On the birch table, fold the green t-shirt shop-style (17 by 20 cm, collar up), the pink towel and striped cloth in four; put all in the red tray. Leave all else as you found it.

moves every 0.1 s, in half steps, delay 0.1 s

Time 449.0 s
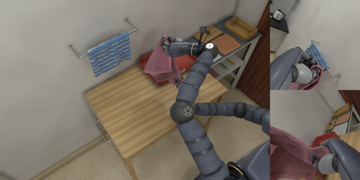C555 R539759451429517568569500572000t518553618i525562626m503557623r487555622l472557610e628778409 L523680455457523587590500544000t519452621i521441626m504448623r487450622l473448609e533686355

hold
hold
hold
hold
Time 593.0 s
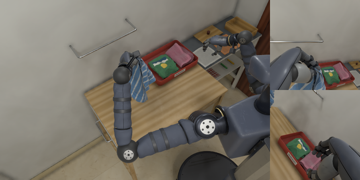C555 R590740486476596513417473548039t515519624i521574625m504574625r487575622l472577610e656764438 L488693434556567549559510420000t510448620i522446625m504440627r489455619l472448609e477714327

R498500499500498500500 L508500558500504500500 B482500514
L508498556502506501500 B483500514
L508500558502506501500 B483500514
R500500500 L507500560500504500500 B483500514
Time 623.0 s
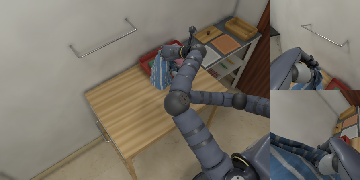C555 R530742465432509573573500569000t513550619i522556626m501554625r487549622l472551609e621755410 L523703461485567573599510511000t510448620i522446625m504440627r489455619l472448609e526668355

hold
hold
hold
hold
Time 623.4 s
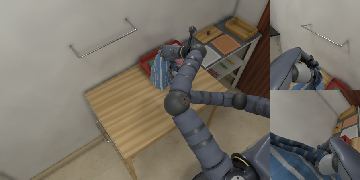C555 R530742465432509573573500569000t513550619i522556626m501554625r487548622l472551609e621755410 L523703461485567573599510511000t510448620i522446625m504440627r489455619l472448609e526668355

hold
hold
hold
hold
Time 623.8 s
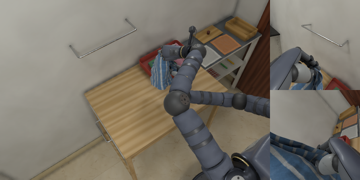C555 R530742465432509573573500569000t513550619i522556626m501554625r487548622l472551609e621755410 L523703461485567573599510511000t510448620i522446625m504440627r489455619l472448609e526668355

hold
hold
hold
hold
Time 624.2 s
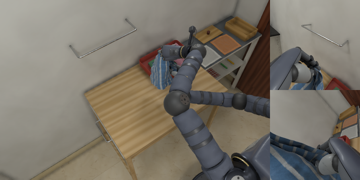C555 R530742465432509573573500569000t513550619i522556626m501554625r487548622l472551609e621755410 L523703461485567573599510511000t510448620i522446625m504440627r489455619l472448609e526668355

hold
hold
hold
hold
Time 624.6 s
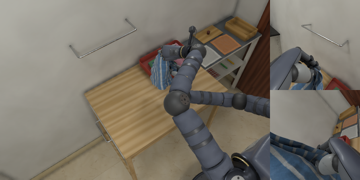C555 R530742465432509573573500569000t513550619i522556626m501554625r487548622l472551609e621755410 L523703461485567573599510511000t510448620i522446625m504440627r489455619l472448609e526668355

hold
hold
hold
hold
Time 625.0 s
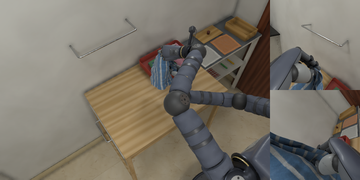C555 R530742465432509573573500569000t513550619i522556626m501554625r487548622l472551609e621755410 L523703461485567573599510511000t510448620i522446625m504440627r489455619l472448609e526668355

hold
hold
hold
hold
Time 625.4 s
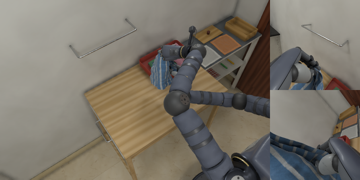C555 R530742465432509573573500569000t513550619i522556626m501554625r487548622l472551609e621755410 L523703461485567573599510511000t510448620i522446625m504440627r489455619l472448609e526668355

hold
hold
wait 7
R502500501502490499500
R504500501505480497500 L501500498
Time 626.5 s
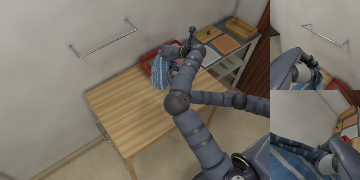C555 R530742465431509572572500569000t513550619i522556626m501554625r487548622l472551609e622755410 L523703461485567573599510511000t510448620i522446625m504440627r489455619l472448609e526668355

R510500503507476498500 L501502496500502500500
R512500501507474498500 L502502494502504501500
R512502501509472498500e560506532 L501502490502506501500
R513502499509470498500 L501504488502506501500e479508486
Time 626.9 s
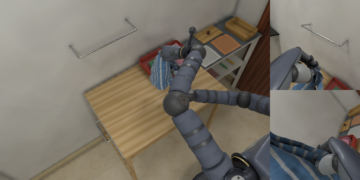C555 R532742464418507557557494582000t513550619i522556626m501554625r487548622l472551609e633758416 L523703460487566574599511508000t510448620i522446625m504440627r489455619l472448609e524668353

R515500500509468498500 L502506486500508500500e474514487
R516500500509468498500 L502506486500508500500e471514484
R517500498508468500500 L502506486502510501500
R519500499510466501500 L502508484502512501500
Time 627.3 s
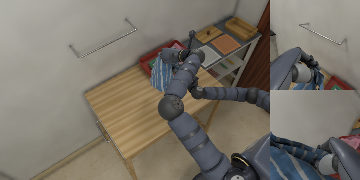C555 R534742463407505537536488592000t513550619i522556626m501554625r487548622l472551609e647757422 L524705458492565575599511502000t510448620i522446625m504440627r489455619l472448609e518670350

R519502497510464501500 L501510482502512501500
R519500497510464501500t507528483 L501510480503512503500
R521500497511466499500 L500512477501514502500
R521500497511466499500i497475488l500499500 L500512477502516501500
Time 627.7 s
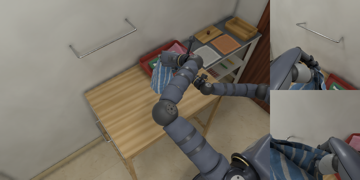C555 R538742462401503515514482597000t513551619i522556626m501555626r487548622l472551609e661755426 L524707454497564577599512494000t510448620i522446625m504440627r489455619l472448609e513671345

R520498495511464499500t507528482m504486493 L500512475502516501500
R519498492509464498500i497474487 L500514475504516501500
R519498492509464498500r500499500 L499514473504516501500e474504464
R517498490509466498500 L497516470502516501500
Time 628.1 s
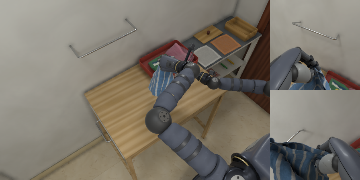C555 R542742460401504490489475596000t513552619i522556626m500555626r487548622l472550609e670753427 L524710449506563578598513483000t510448620i522446625m504440627r489455619l472448609e507673337

R516498488511466499500 L497516470502516501500
R514496487511468499500 L496516470504518501500
R512498485509470496500 L494516467503518503500
R511496482510472494500 L493518465501518502500
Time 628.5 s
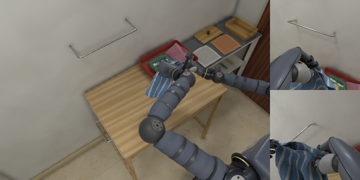C555 R545742457406507467466468589000t513552619i522557626m500555626r487547622l472550609e672758423 L524713443515561578594515471000t510448620i522447625m504440627r489455619l472448609e500676329

R509496480510472494500 L491518464502518501500
R508496479510474494500 L489518464504520501500
R506494479510476494500 L487520463504520501500e477520444
R502492476510480492500 L485520461504518501500
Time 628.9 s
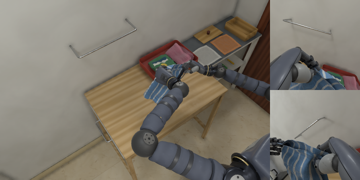C555 R547741452415514450448464578000t513552619i522557626m500555626r487547622l472550609e670758423 L522717435525560576589517458000t510448620i522447625m504439627r489455619l472448609e494681317

R501492473508484492500 L485518461504518501500
R499492473509486490500 L484518459503518503500
R497494472511488488500 L482518458501518502500
R496492470511492488500 L482520460502518501500
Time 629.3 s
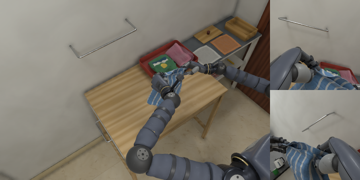C555 R547740446422524441437463569000t513552619i522557626m500555626r487547622l472550609e671753427 L519721427534558574583519447000t510448620i522447625m504439627r489455619l472448609e490686305

R494490467510494486500 L480520459504518501500
R494490469510498484500 L478520459504518501500
R492490469512502485500 L478518459502516501500
R492492467512506485500 L479518461502516501500
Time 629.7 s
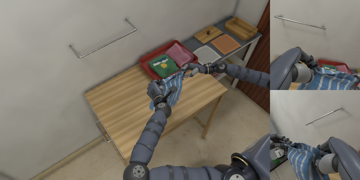C555 R546739439428536441431465564000t513552619i522557626m500555626r487547622l472550609e673742432 L516725418543557570575521437000t510448620i522447625m504439627r489455619l472448609e489692293

R493492473510508486500 L481514468501512502500
R497492481507508487500 L484512475501510502500
R497494481507506487500 L485510478502510501500
R496494476510508486500 L484512475502510501500
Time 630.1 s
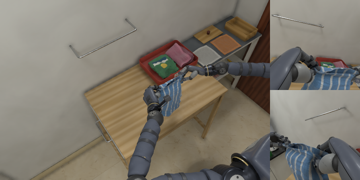C555 R544738433430549449431468565000t513553619i522557626m500555626r487547622l472550609e674724438 L513729411549556566568523430000t510448620i522447625m504439627r489455619l472448609e489695285

R493492471510512484500i497473487 L479512472502510501500
R491490473513516483500 L479514470502510501500
R490488475513518481500 L479514470501510502500t511470480
R492490477513518481500 L480514472501510502500
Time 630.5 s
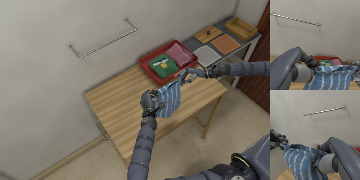C555 R542737428432560458433471568000t513553619i522557626m500556627r487547622l472550609e670727438 L510731406554555563563524426000t510448620i522447625m504439627r489455619l472448609e490695279

R491492479513518481500 L479512476500510500500
R493492480515520481500 L483512479500508500500
R492492481515520481500 L484510481501506502500e504502486
R494492484513518481500 L486510484499504502500e502512486
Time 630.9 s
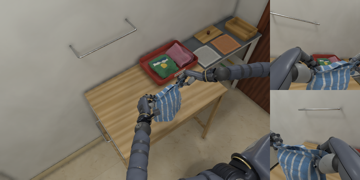C555 R540736424437573474438473574000t513553619i522557626m500555627r487547622l472550609e661725438 L507734401558555560557525422000t510448620i522447625m504439627r489455619l472448609e491693276

R495492486513516481500 L487508486499504502500e502504492
R496494491513516483500 L488506491500502500500e502502494
R500494494511516482500 L491504496e501502496
R501496498508512486500 L492502498e501500498
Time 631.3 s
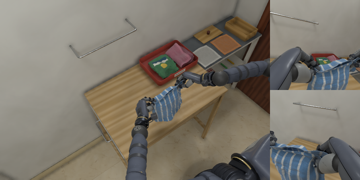C555 R539736421445583488444474578000t513553619i522558626m500555626r487547622l472550609e652719438 L506735398560555559554526420000t510448620i522447625m504439627r489455619l472448609e491695274

L494500498499500502500e501498498
Le500498500
hold
L494500500498498499500
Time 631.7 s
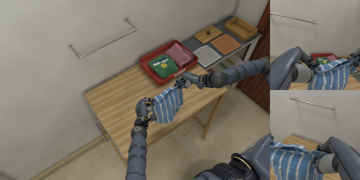C555 R539735421448585492445474580000t513553619i522558626m500555626r487547622l472550609e650718438 L506735398560555558554526420000t510448620i522447625m504439627r489455619l472448609e491695274

hold
hold
L494500500
hold
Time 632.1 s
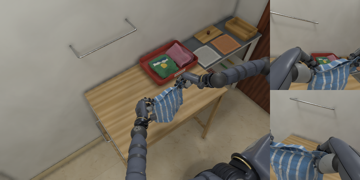C555 R539736421449585492445474580000t513553619i522558626m500555627r487547622l472550609e650718438 L506735398560555558554526420000t510448620i522447625m504439627r489455619l472448609e491694274

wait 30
R504498501 L496500499
R507502496 L500504494
R511506488 L504508486500498500500
R514510485 L507510483
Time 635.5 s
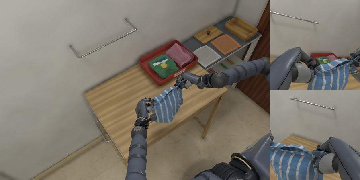C555 R539736420449585492445474580000t513553619i522558626m500555627r487547622l472550609e650718438 L506736397560555558554526420000t510448620i522447625m504439627r489455619l472448609e492695273

R515512483 L508512484502500499500
R515514483e508502502 L508514484
R513514481 L509516482
R513514481 L509516482
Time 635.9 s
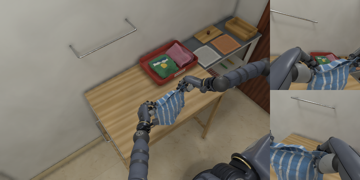C555 R542739416448585493446474580000t513553619i522558626m500555627r487547622l472550609e651719438 L509739393561554558554526420000t510448620i522447625m504439627r489455619l472448609e493700269

R516518479500500500500 L511518480
R516520477 L512520478501500498500
R516522477 L514522479
R516526477 L511526480
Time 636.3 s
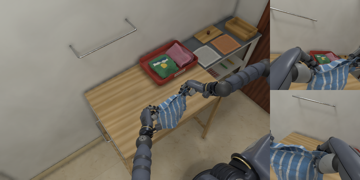C555 R545743411448585493446474580000t513553619i522558626m500555627r487547622l472550609e651723438 L513743388562553558554526420000t510448620i522447625m504439627r489455619l472448609e494705264

R516530477 L511528480
R516530477 L514532479
R517534475 L516534479501498498500
R517538474e505520495 L516540477
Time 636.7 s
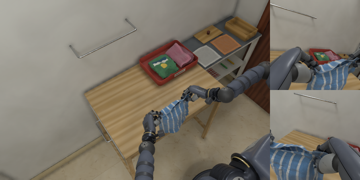C555 R548749407448585493446474580000t513553619i522558626m500555626r487547622l472550609e652728437 L516749384562553558554526420000t510448620i522447625m504439627r489455619l472448609e496709260

R517544474498500499500 L514546477498500499500
R516548477 L514550477
R514554479 L513554481498500499500
R510556486498500499500 L509556488e495508511
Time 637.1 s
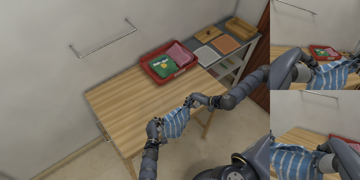C555 R551759402448585492446475580000t513553619i522558626m500555626r487547622l472550609e653734435 L519758379562552558554525420000t510448620i522447625m504439627r489455619l472448609e497711259

R506558491497500497500e507528489 L506560493498500499500e491510518
R502560501e510524492 L502562499e487514527
R497562503498500499500e511526490 L499572502496500499500
R496566507497500497500e509530488 L496572507495500497500
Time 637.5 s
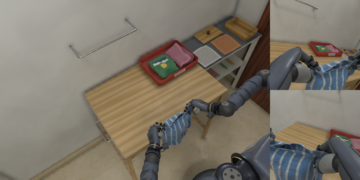C555 R552773400450586491445477580000t513553619i522558626m500555626r487547622l472550609e655740433 L520773378563553557554523419000t510448620i522447625m504439627r489455619l472448609e494713265

R495562513495500497500e509524490 L491562510
R491558518495500497500e508518492 L488560515495500497500
R485554525493500496500e502512494 L484556521493498496500
R477548533493500494500 L477550531488498497500
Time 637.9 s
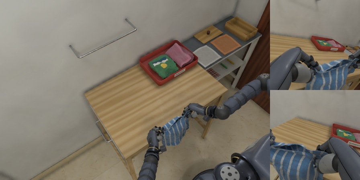C555 R550784403452587488445481581000t513553619i522558626m500555626r487547622l472550609e656745431 L518784381564553556555519419000t510448620i522447625m504439627r489455619l472448609e491717275

R470544542491500494500 L471544540488500497500
R469536546489500493500 L467536545489500495500
R469530546491500494500 L470532544489498495500
R469522546493500496500e479486503 L470526544490498497500
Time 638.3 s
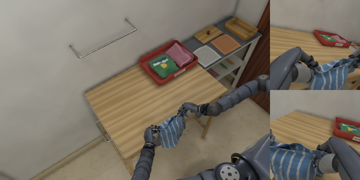C555 R544795413456588481444490582000t513553619i522558626m500555626r487547622l472550609e654745431 L511794391566555551556510418000t510448620i522447625m504439627r489455619l472448609e488719287

R469516546493500496500 L470520542490500499500
R469514546491500496500 L470516542490500499500
R468512543493500496500 L468514541490498499500e499502551
R470510542495500497500 L470512542490498499500e500500546
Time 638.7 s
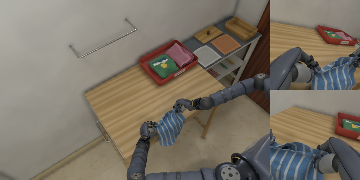C555 R538798421459588476444496582000t513553619i522558626m500555626r487547622l472550609e649742431 L506798399566557548556504417000t510448620i522447625m504439627r489455619l472448609e488719299

R473508538495500497500 L473510538492500500500e502498548
R476506537495502497500 L474506537494500500500e503500544
R476504535497500497500 L477506533493500502500e504498538
R479506532499500498500 L478506529493500502500e504504532
